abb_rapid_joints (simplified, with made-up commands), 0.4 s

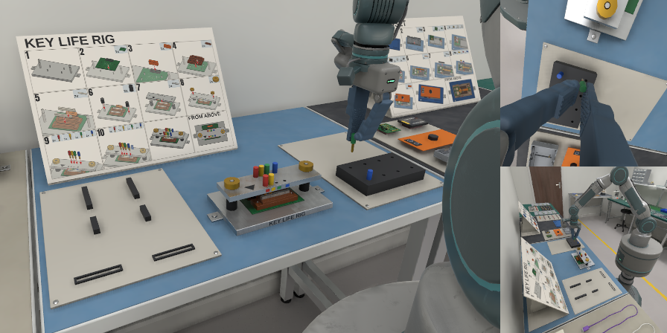R joints 11 37 99 0 43 58, 590 -104 101, 1 0 -100, 93 36 1, 8. Torso joints 172. Base. Camera -105 198 396, 88 -11 -45, -12 -99 2
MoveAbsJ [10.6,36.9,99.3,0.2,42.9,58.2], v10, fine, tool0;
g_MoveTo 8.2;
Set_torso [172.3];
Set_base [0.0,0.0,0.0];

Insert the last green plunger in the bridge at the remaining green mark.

MoveAbsJ [2.2,30.6,109.7,0.6,38.6,66.2], v300, fine, tool0;
g_MoveTo 5.7;
Set_base [0.0,-0.1,0.0];
